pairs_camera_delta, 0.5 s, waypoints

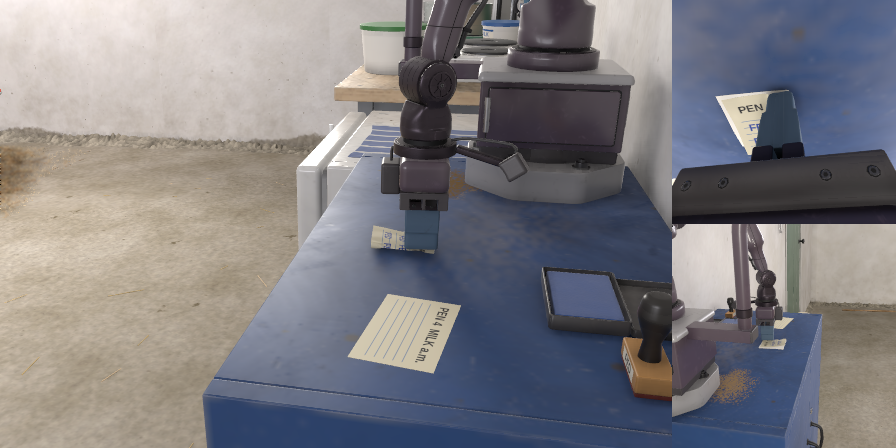R 100 16 797, 1 93 36, -10 35 -93, 0. Camera 1220, -1 -93 -36

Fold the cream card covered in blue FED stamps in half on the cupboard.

position x=+0 y=+6 z=+7 rotation rx=+0.2 ry=+0.0 rz=+0.0
